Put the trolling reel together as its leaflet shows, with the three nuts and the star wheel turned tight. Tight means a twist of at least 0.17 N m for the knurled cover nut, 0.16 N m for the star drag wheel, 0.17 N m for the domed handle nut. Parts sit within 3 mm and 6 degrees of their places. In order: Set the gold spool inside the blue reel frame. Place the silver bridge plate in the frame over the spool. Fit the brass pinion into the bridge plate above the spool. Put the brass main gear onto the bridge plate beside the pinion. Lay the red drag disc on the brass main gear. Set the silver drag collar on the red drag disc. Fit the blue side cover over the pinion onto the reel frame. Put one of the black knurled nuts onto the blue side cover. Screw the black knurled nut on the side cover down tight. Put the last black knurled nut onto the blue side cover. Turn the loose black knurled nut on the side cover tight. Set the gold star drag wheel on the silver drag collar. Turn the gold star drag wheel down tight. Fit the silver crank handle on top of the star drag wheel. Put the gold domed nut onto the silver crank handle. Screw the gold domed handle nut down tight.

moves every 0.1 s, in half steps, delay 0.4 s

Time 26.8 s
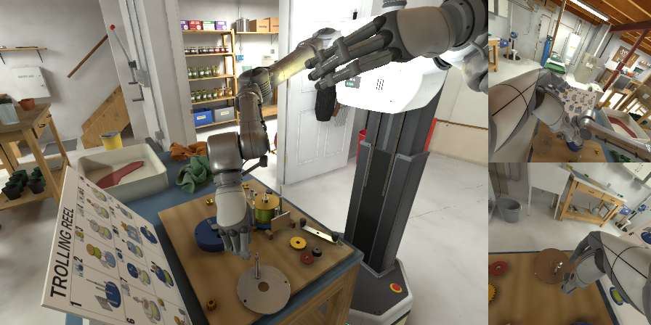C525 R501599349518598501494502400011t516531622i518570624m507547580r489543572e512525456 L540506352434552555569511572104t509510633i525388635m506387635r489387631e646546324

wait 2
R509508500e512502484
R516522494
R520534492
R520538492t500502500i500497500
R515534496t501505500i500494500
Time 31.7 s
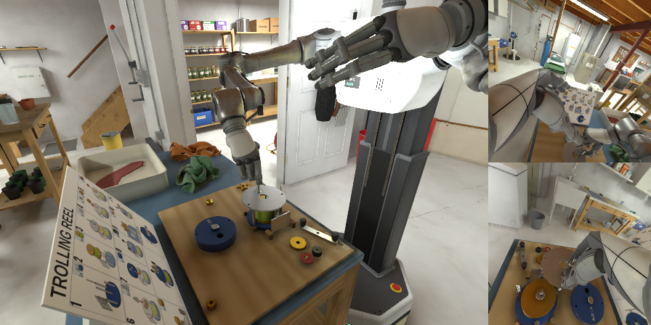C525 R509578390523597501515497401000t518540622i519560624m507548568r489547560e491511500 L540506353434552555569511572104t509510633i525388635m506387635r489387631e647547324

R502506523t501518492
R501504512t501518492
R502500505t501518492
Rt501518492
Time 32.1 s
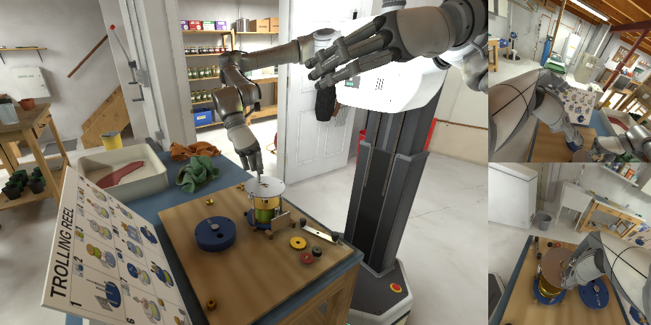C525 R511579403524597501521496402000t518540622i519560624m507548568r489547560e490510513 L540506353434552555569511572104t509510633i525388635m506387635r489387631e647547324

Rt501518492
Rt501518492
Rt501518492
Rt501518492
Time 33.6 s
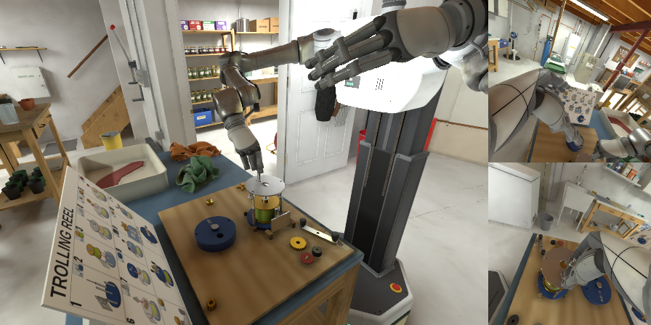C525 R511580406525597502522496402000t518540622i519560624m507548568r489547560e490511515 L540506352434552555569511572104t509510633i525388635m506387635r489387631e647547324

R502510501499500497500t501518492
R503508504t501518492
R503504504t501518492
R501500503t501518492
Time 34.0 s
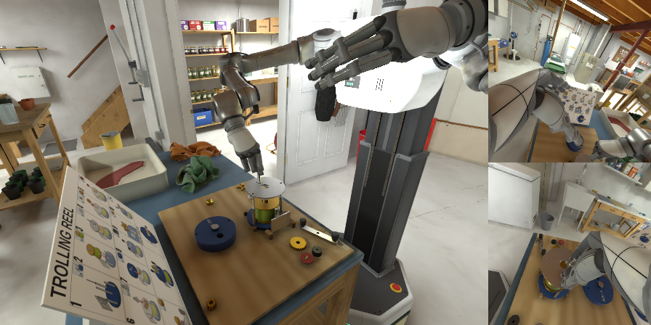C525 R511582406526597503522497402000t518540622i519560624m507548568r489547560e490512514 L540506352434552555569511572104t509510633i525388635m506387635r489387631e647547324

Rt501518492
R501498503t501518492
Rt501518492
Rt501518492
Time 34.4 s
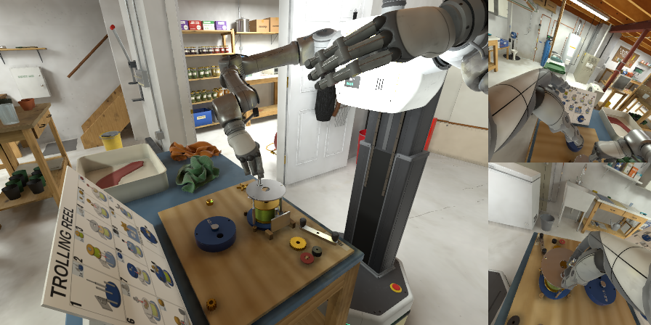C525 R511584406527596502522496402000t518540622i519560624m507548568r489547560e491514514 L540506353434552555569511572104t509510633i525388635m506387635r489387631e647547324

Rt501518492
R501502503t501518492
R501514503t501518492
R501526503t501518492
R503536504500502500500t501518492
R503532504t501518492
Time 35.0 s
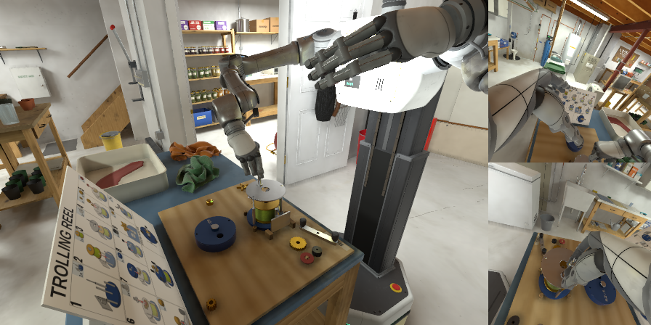C525 R511584406527596502522496402000t518540622i519560624m507548568r489547560e491514514 L540506352434552555569511572104t509510633i525388635m506387635r489387631e647547324

R501520503t501518492
R501510503t500509497i501491496
R503504504t500499500i500499500
R503500504i500501500
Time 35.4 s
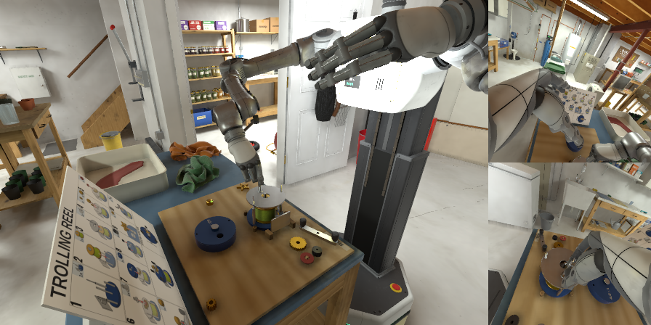C525 R511591406527596503521497402000t518540622i519560624m507548568r489547560e492517513 L540506352434552555569511572104t509510633i525388635m506387635r489387631e647547324

hold
Rt500500499i500501500
R501500503t500499500
Rt499495500i499505499m500500501
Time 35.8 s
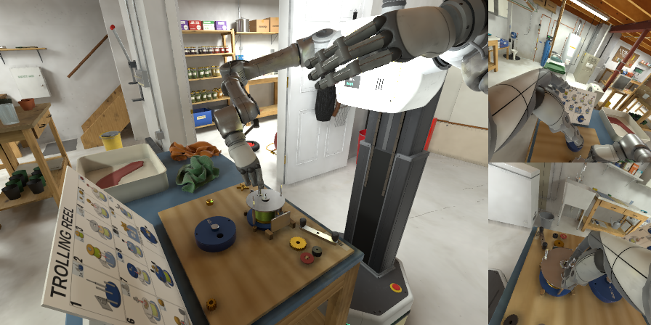C525 R511593406527596502521497402000t518539622i519561625m507548568r489547560e492519513 L540506352434552555569511572104t509510633i525388635m506387635r489387631e647547324

Rt499494500i499507499m500499506r500498505
Rt499496500i499505499
Rt500499500m499500507r500499506
R501492503t500501500i500499500m499500506r500499506e497490496
R500478504m500500505r500499505
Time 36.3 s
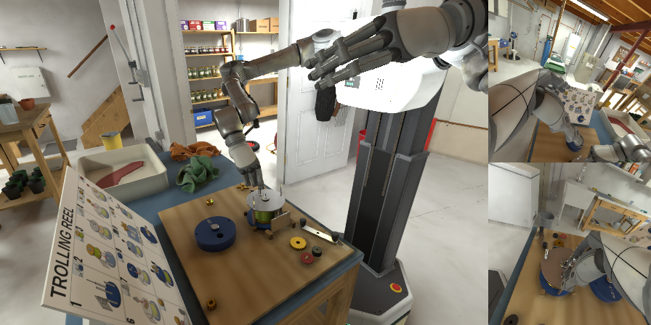C525 R511593406527596502521497402005t517535622i518564624m507548569r489547560e492520513 L540506352434552555569511572104t509510633i525388635m506387635r489387631e647547324

R497458510t500501500r500499504
R492436521m500500502r500499502
R489432532501502498500t499497500i499504500
R483446543504504493500t499493500i499507500
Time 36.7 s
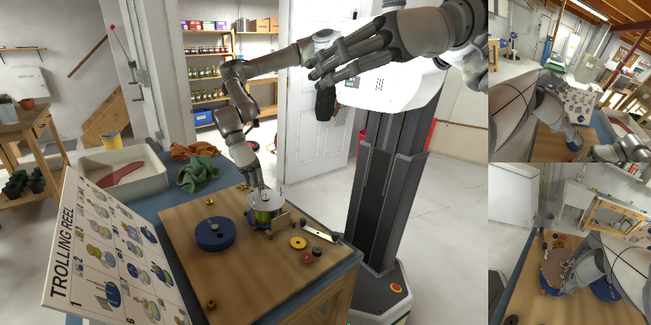C525 R511592406527596502521497402008t517533622i518568624m507547577r489544568e492519513 L540506353434552555569511572104t509510633i525388635m506387635r489387631e647547324

R475464552504504487500t499491500i499509500
R468476560504508478500i499506500
R463484571507510472500e508500553
R459490584507510472500e510502556
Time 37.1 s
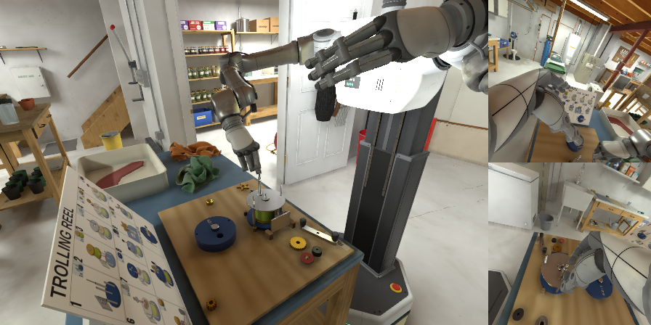C525 R509580411528596502520497402010t517532622i518570624m507547580r489543571e491511518 L540506352434552555569511572104t509510633i525388635m506387635r489387631e647547324

R455490592505510471500e514510558
R453492595505510471500e517512557
R453492595504508473500e516508550
R453492595504508473500e515506543
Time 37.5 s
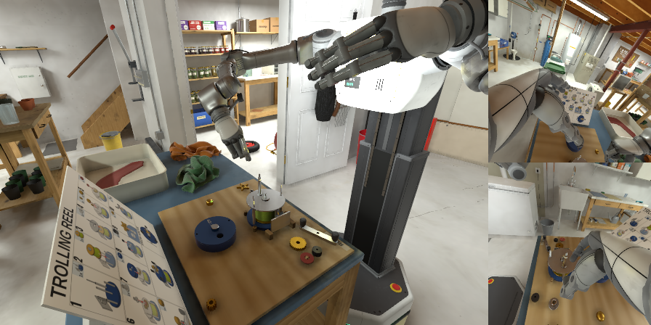C525 R502575425544590504513498401021t515525622i517577624m507547580r489543571e492509530 L540506352434552555569511572104t509510633i525388635m506387635r489387631e647547324

R453492595502510472500
R453494595502510472500
R456496594502508472500
R460494587502508474500e508508515
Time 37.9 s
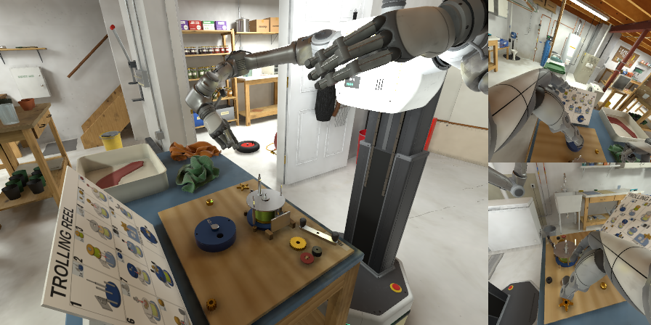C525 R493572445561579502505498400021t515524622i517577624m507547580r489543571e495510543 L540506353434552555569511572104t509510633i525388635m506387635r489387631e647547324

R467496573502506479500
R477498551501504485500
R488498530500502491500
R496498513502500496500
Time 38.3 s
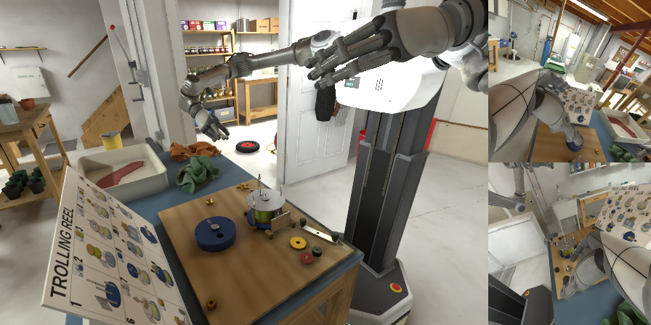C525 R483570465576565497497499400021t515524622i517577624m507547580r489543571e499512552 L540506353434552555569511572104t509510633i525388635m506387635r489387631e647547324

hold
hold
hold
hold
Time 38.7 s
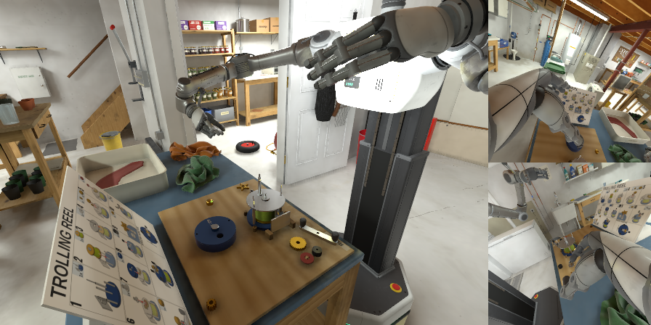C525 R479570475582558494494499400021t515524622i517577624m507547580r489543571e501513555 L540506353434552555569511572104t509510633i525388635m506387635r489387631e647547324

hold
R503500499
hold
hold
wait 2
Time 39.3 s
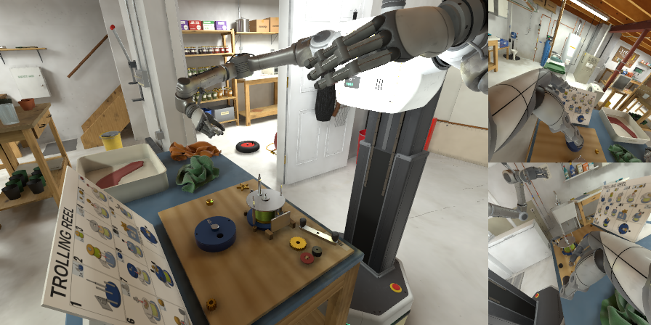C525 R479570475582557495494500400021t515524622i517577624m507547580r489543571e500513554 L540506353434552555569511572104t509510633i525388635m506387635r489387631e647547324

Li498500500m499513501r500507501
Li495500500m499546486r499535497
Li493500500m499558464r500565471
Li494500500m501547451r500558448
Li496500500m501521463r503531446
Lm501506484
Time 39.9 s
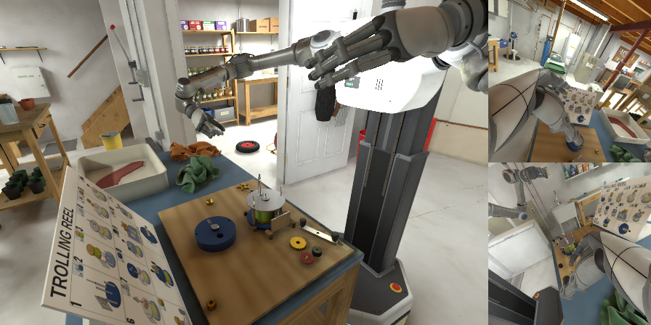C525 R479570475582557495494500400021t515524622i517577624m507547580r489543571e500513554 L540506353434552555569511572102t509510633i524387635m506395636r489391632e647547324

Lm501502492
Lm500500495r500500497
hold
L500496504504500502500m500500498r500500499
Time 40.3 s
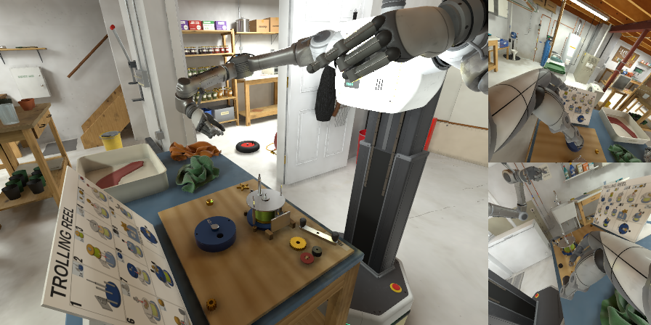C525 R479570475582557495494500400021t515524622i517577624m507547580r489543571e500513554 L540506353434552555569511572074t509510633i517388634m506452587r489456578e647547324

L498492513512502503500e496500500
L493486523522506504500e494498499
L490480531532508507500e488500501
L489474537541508507500e487502500
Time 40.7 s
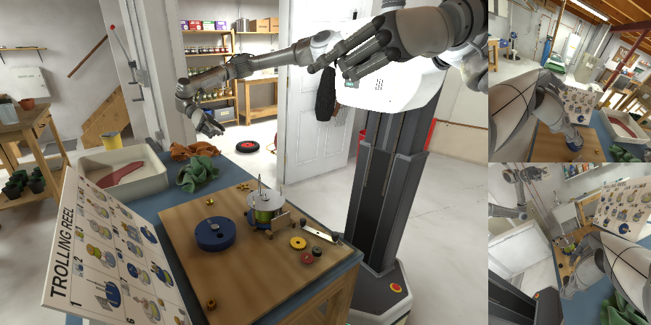C525 R479570475582557495494500400021t515524622i517577624m507547580r489543571e500513554 L540506353434552555569511572073t509510633i516390635m507453581r489456572e647547324

L487468540551510505500e486500497
L486460542562512506500e482500500
L485452544572514504500e479502501
L485448539582514500500e478502500
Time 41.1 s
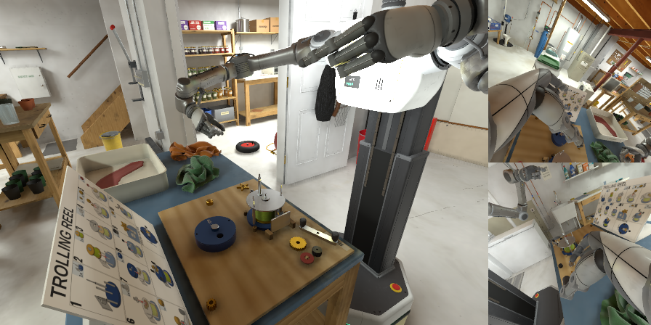C525 R479570475582557495494500400021t515524622i517577624m507547580r489543571e500513554 L538502359435538566571499570073t509510633i516390635m507453580r489456572e646547324

L484444532591516496500e478502500
L482442523600518491500e475502501
L479442507609520486500e472502502
L472446493616520481500e472502502
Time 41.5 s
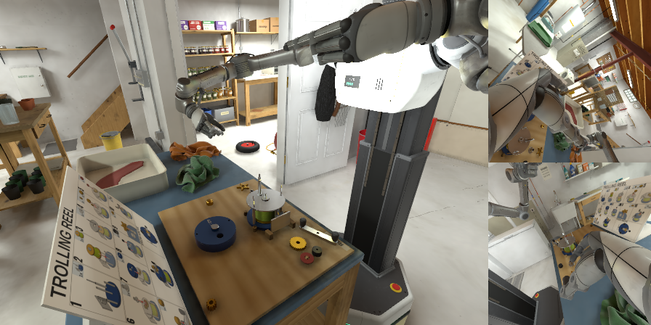C525 R479570475582557495494500400021t515524622i517577624m507547580r489543571e500513554 L534491369442499581578469555073t509510633i516390635m507453580r489456572e642546324

L462456477622522473500e470500501
L453468464627524468500e468500502
L444486450631524464500e467502504
L435506442635524461500e469502505
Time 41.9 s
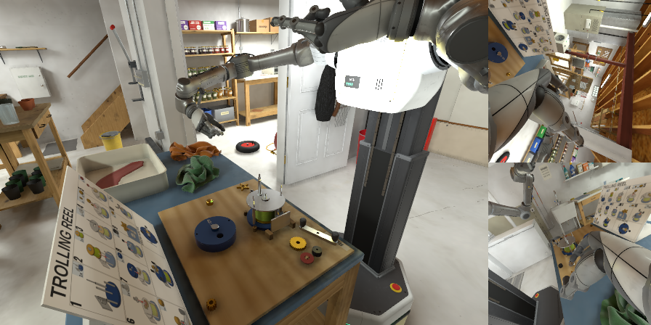C525 R479570475582557495494500400021t515524622i517577624m507547580r489543571e500513554 L529476372449443565577436504073t509510633i516390635m507453580r489456572e637546324

L428530438638524458500e470500503
L422554435641522458500
L419578438641516458500
L421598443638510458500e470494501
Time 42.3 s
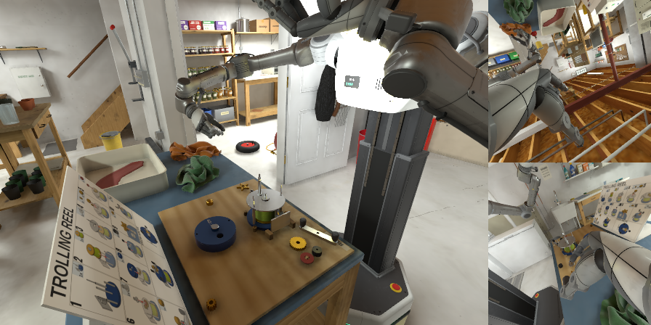C525 R479570475582557495494500400021t515524622i517577624m507547580r489543571e500513554 L517470360436423504554451431073t509510633i516390635m507453580r489456572e631545323

L427616449636504459500e473492500
L437628456633498460500e472492502
L448638461629488463500e472492502
L459644466621478466500e472492502
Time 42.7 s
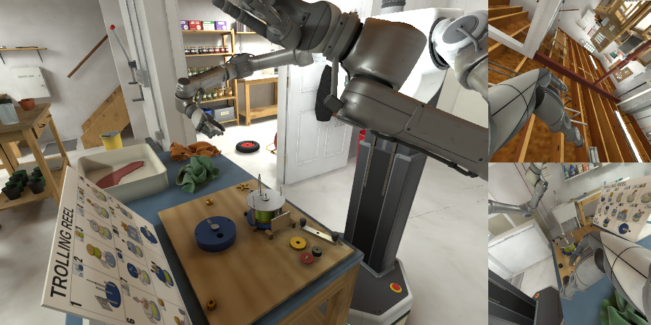C525 R479570475582557495494500400021t515524622i517577624m507547580r489543571e500513554 L498486344414474456537528412073t509510633i516390635m507453580r489456572e625544324

L471646473613470469500e473490500
L485644475603464470500e475490501
L500638478593458474500e475490501
L510630480581452475500e477490502
